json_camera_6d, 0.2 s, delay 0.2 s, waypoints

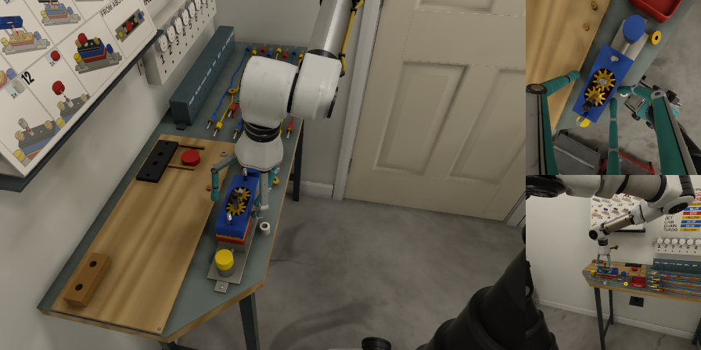R -22 64 764, -10 68 73, 97 23 -8, 60, tips 0 -79 200, 13 8 199, -13 8 200. Base. Camera 663, -3 -69 -72
{"arm": {"position": [-0.022, 0.064, 0.764], "rotation": [0.225, -0.700, 0.678, 0.969, 0.232, -0.082], "gripper": 0.060, "thumb": [0.000, -0.079, 0.200], "index": [0.013, 0.008, 0.199], "middle": [-0.013, 0.008, 0.200]}, "base": [0.000, 0.000, 0.000]}

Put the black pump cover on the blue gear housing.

{"arm": {"position": [-0.021, 0.048, 0.753], "rotation": [0.225, -0.708, 0.670, 0.968, 0.241, -0.070], "gripper": 0.060, "thumb": [0.000, -0.062, 0.200], "index": [0.019, 0.011, 0.199], "middle": [-0.019, 0.011, 0.200]}, "base": [0.000, -0.001, 0.001]}
